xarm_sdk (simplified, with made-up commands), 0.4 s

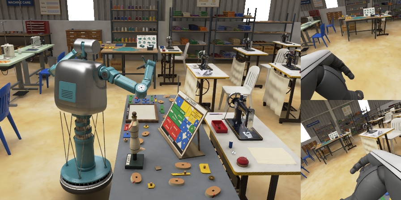R 460 -312 339, 12 90 -42, 99 -13 0, 46, tips 15 5 125, 15 88 125, 6 43 74. L 538 371 283, 45 -34 -82, -64 -76 -3, 18, tips 15 -24 124, 15 -70 125, 7 -43 74. Base. Camera -1559 -1513 854, 83 45 -33, 48 -88 1
right.set_servo_cartesian([459.6, -311.7, 339.2, 179.9, -65.0, 82.4])
right.set_gripper_position(405)
right.move_thumb(14.8, 5.1, 124.6)
right.move_index(15.1, 88.2, 125.5)
right.move_middle(6.3, 43.4, 74.2)
left.set_servo_cartesian([538.3, 371.1, 282.6, -177.7, -34.5, -41.5])
left.set_gripper_position(158)
left.move_thumb(15.4, -24.0, 123.9)
left.move_index(15.2, -70.2, 125.2)
left.move_middle(6.5, -43.5, 73.9)
base.move(0.0, 0.0, 0.0)

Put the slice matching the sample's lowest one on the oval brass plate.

right.set_servo_cartesian([506.9, -372.4, 274.3, 179.8, -57.1, 68.7])
right.set_gripper_position(402)
right.move_thumb(14.8, 5.5, 124.6)
right.move_index(15.2, 87.8, 125.4)
right.move_middle(6.3, 43.4, 74.3)
left.set_servo_cartesian([538.4, 371.0, 282.6, -177.6, -34.5, -41.5])
left.move_index(15.1, -70.1, 125.2)
left.move_middle(6.5, -43.6, 74.1)
base.move(-0.1, -0.1, 0.0)
